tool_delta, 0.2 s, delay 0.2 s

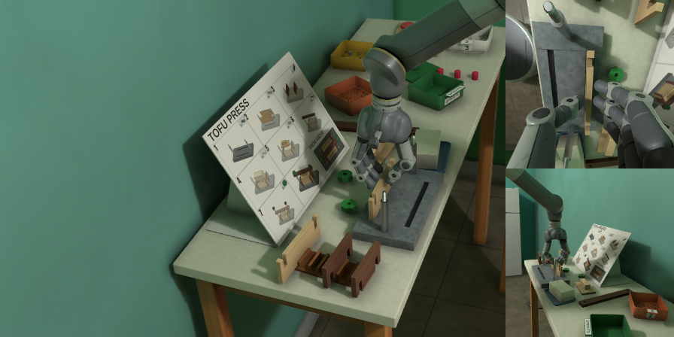R 177 925 1310, -7 100 1, -90 -7 44, 12, tips 0 -19 176, 30 16 178, 0 16 179, -30 16 178. Base. Camera 1015, -7 55 83, 99 12 0

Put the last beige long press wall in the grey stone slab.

R524496428500500500512t500494500i500506500m500507500r500506500 B500500500
